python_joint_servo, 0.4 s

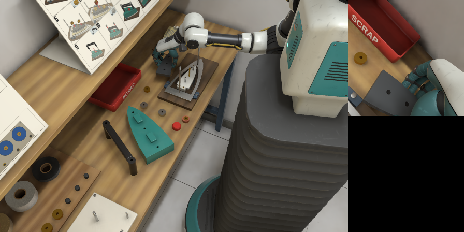R joints -5 24 100 18 -58 11, 424 -365 67, -2 2 -100, 99 -10 -2, 45, tips 15 17 125, 21 78 126, 4 75 126, -13 72 122, -27 73 109. Torso joints 457. Base. Camera 277 642 1035, 7 -61 -79, -99 -12 1
arm.servo_j([-0.087, 0.423, 1.741, 0.318, -1.019, 0.200])
arm.gripper.move(0.045)
arm.move_thumb(0.015, 0.017, 0.125)
arm.move_index(0.021, 0.078, 0.126)
arm.move_middle(0.004, 0.075, 0.126)
arm.move_ring(-0.013, 0.072, 0.122)
arm.move_little(-0.027, 0.073, 0.109)
torso.move(0.457)
base.move(0.000, 0.000, 0.000)

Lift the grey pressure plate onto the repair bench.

arm.servo_j([0.088, 0.403, 1.434, 0.493, -0.907, -0.125])
arm.gripper.move(0.030)
arm.move_thumb(0.015, 0.040, 0.120)
arm.move_index(0.021, 0.064, 0.123)
arm.move_middle(0.004, 0.069, 0.124)
arm.move_ring(-0.013, 0.069, 0.121)
